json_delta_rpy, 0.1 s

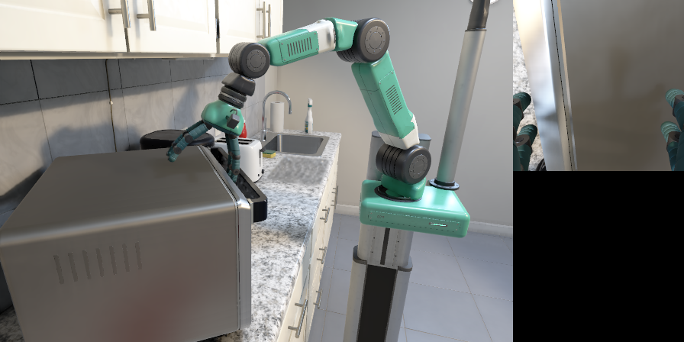R 459 -465 351, 26 -35 -90, 53 -72 44, 126, tips 18 -74 147, 18 74 147, -18 74 147, -18 -74 147. Camera 1099 -136 587, -90 -28 -33, -30 95 0

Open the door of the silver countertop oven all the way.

{"arm": {"position": {"x": -3.4, "y": 5.1, "z": -1.5}, "rotation": {"roll": -0.3, "pitch": -0.2, "yaw": 0.0}}}
